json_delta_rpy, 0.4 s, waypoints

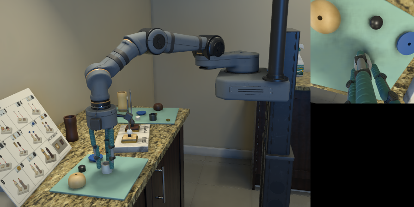R 488 483 43, 0 0 -100, 93 -36 0, 36. Base. Camera 35 1336 512, 29 -92 -27, -96 -29 -4

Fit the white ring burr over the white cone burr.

{"arm": {"position": {"x": -0.2, "y": -86.7, "z": 110.9}, "rotation": {"roll": 0.1, "pitch": 0.0, "yaw": 0.0}, "grip": 0.20}, "base": {"forward": 0.0, "left": 0.1, "turn_left": 0.0}}
